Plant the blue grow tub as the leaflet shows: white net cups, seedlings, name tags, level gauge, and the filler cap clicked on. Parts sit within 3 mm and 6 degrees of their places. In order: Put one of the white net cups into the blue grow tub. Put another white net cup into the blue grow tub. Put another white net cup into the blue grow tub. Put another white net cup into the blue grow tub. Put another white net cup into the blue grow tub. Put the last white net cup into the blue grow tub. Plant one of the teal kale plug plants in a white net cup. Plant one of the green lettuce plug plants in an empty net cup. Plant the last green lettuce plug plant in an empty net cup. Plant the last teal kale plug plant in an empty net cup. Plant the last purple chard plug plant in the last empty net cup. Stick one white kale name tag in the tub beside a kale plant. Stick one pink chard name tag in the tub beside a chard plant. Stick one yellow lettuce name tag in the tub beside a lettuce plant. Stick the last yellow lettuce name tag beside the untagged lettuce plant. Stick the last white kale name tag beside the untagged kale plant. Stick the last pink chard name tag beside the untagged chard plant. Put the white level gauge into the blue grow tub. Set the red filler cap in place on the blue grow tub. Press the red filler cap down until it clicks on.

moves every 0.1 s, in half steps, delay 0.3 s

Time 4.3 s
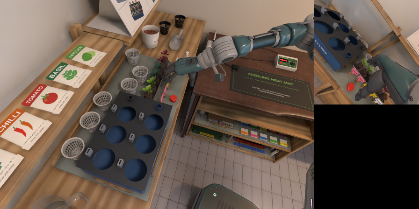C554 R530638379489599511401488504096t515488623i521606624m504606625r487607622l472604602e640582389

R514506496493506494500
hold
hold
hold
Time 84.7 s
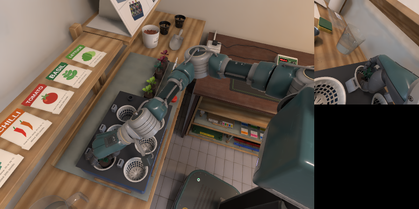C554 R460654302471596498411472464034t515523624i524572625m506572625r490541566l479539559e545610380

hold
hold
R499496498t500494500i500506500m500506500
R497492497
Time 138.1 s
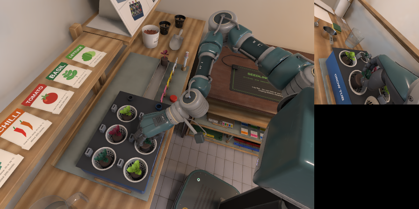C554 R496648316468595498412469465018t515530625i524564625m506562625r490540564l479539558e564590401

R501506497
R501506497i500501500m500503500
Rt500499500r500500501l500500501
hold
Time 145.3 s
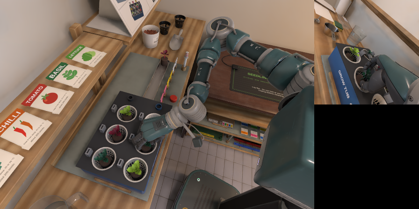C554 R496653316468595498412469465035t515522624i524572625m506572625r490541566l478539560e564594401

R498494496i500507500
R501492497m500505500
R504492498i500502500
R504492500
R506490499
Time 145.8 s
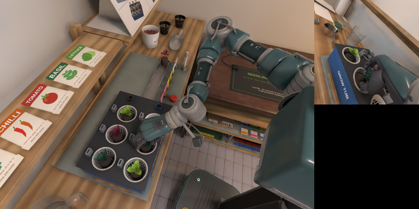C554 R496652316468595498412469465046t515517624i524577625m506577625r490541566l478539560e564594401

R505486497
R504484498
R502478499
R502472499
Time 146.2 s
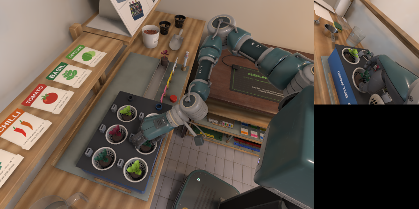C554 R497651317468595497412469465048t515516624i524578625m506578625r490541566l478539560e565593401

R503464512
R506464532
R512472565501500497500e571456535
R518484591e595456540
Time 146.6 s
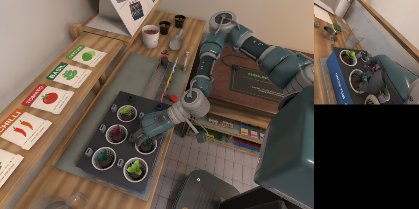C554 R497646317468595498412469465048t515516624i524578625m506578625r490541566l478539560e566590402

R522492604e613466538
R522498609e612476527
R522502609501500497500
R520502610
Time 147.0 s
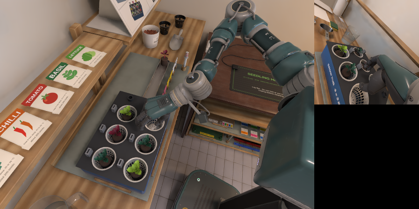C554 R500640333469595498411470464048t515516624i524578625m506578625r490541566l478539560e579582408

R519504608
R521504607501500497500e574474499
R520504596e560478496
R517502585501500497500e541478494
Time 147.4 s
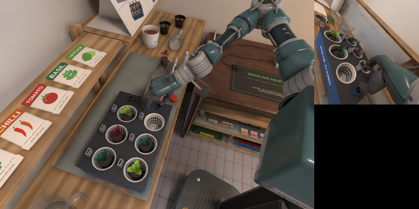C554 R504641356469595498411471464048t515516624i524578625m506578625r490541566l478539560e601576413

R515504579e535484495
R513502580e543510498
R516504578e548542500
R519504584e546552499
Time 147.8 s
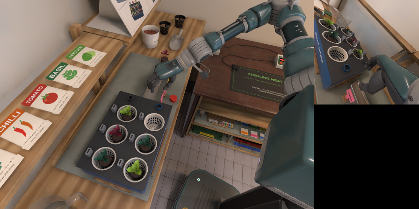C554 R508642377471596498411472464048t515516624i524578625m506578625r490541566l478539560e614572412

R520502596501500497500e539544498
R520502605e523534498
R521504607e513520499
R521504607502498499500
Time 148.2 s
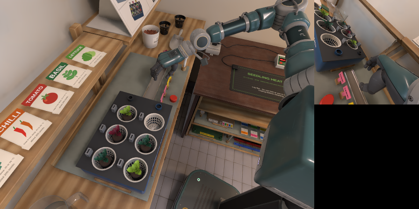C554 R512643396471596499411473465048t515516624i524578625m506578625r490541566l478539560e623577412

R521502607
R520504610504500498500
R520506610
R518510606
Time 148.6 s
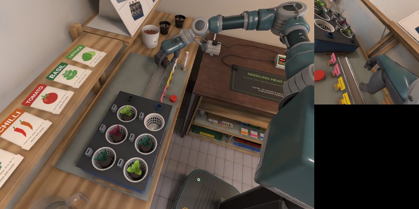C554 R516643419472596499410474464048t515516624i524578625m506578625r490541566l478539560e627582411

R516516605
R510520588502500499500
R505524564e451528503
R503518534e466526503
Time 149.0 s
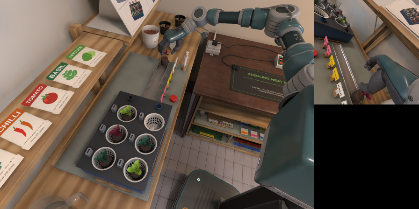C554 R520646443473596500410474464048t515516624i524578625m506578625r490541566l478539560e622585412

R503510512e483522501
R500500500502500499500
R501498497
hold
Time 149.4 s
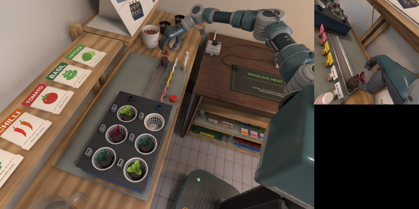C554 R521650455473596500410475464048t515516624i524578625m506578625r490541566l478539560e613590413

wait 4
R502498495
hold
hold
hold
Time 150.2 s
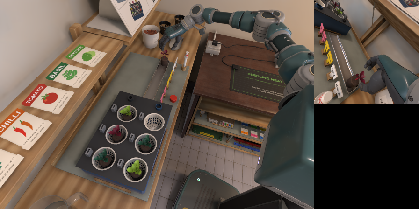C554 R521650455473596500410475464048t515516624i524578625m506578625r490541566l478539560e613591413

R498508496
R496518495
R492528497e483526497
R490530498e479532498
R492532497e482532495
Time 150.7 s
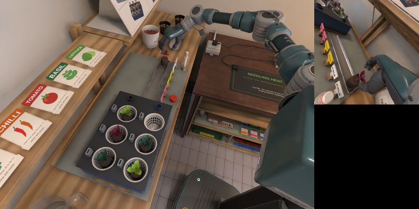C554 R521652455474596500410475464048t515516624i524578625m506578625r490541566l478539560e613591413

R493526494e485530496
R497516495e487520500
R498506496e490514498
hold
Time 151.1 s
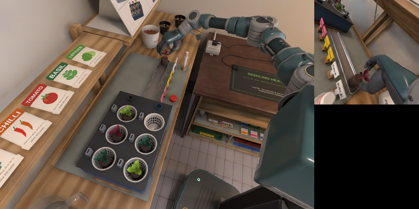C554 R519658455473596500410475464048t515516624i524578625m506578625r490541566l478539560e610597413

hold
hold
Rt500503500i500497500m500497500
Rt500509500i500492500m500492500
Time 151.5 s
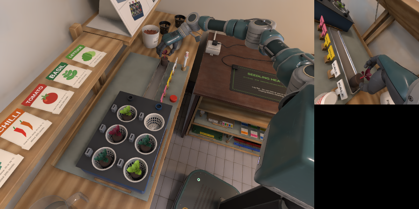C554 R518660455473596500410475464048t515516624i524578625m506578625r490541566l478539560e609599412

Rt500512500i500488500m500488500
Rt500501500i500499500m500499500
Rt500503500i500499500m500499500r500500498l501500498
Rt500502500i500496500m500496500r500499500l501500500
Ri500495500m500495500
Rt500501500i500498500m500498500r500500501l500500501
